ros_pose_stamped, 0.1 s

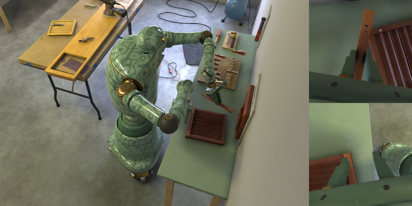R 371 -185 135, 4 -37 -93, -100 -10 -1, 50. L 549 81 75, 48 -19 -85, -37 -93 0, 21. Camera 534 -1089 1361, -21 61 -76, 94 33 0
right_pose: {position: {x: 0.3706, y: -0.1851, z: 0.1352}, orientation: {x: 0.727, y: -0.661, z: 0.143, w: 0.124}}
right_gripper: {position: 0.0499}
left_pose: {position: {x: 0.5487, y: 0.0812, z: 0.0747}, orientation: {x: 0.945, y: -0.184, z: 0.265, w: 0.051}}
left_gripper: {position: 0.0208}

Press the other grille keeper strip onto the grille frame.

right_pose: {position: {x: 0.3675, y: -0.1930, z: 0.1409}, orientation: {x: 0.726, y: -0.660, z: 0.144, w: 0.127}}
left_pose: {position: {x: 0.5436, y: 0.0540, z: 0.0768}, orientation: {x: 0.927, y: -0.260, z: 0.260, w: 0.072}}
left_gripper: {position: 0.0118}
